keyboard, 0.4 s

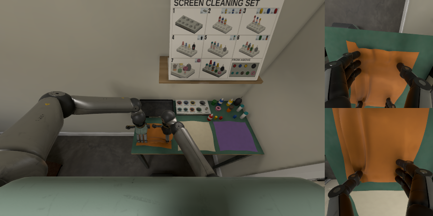R 33 765 317, 1 100 -1, 0 1 100, 78, tips 0 -48 145, 23 48 147, 0 47 147, -23 47 147. L -130 768 322, 0 100 0, 0 0 100, 85, tips 0 52 145, 23 -51 147, 0 -51 146, -23 -51 146. Base. Head 0 54. Camera 788, 0 81 58, 100 0 0

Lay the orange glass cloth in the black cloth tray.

R> r4 x2 thumb 0 6 0 index 0 -4 0 middle 0 -4 0 ring 0 -4 0 L> d1 r4 x6 thumb 0 -4 0 index 0 4 0 middle 0 5 0 ring 0 5 0
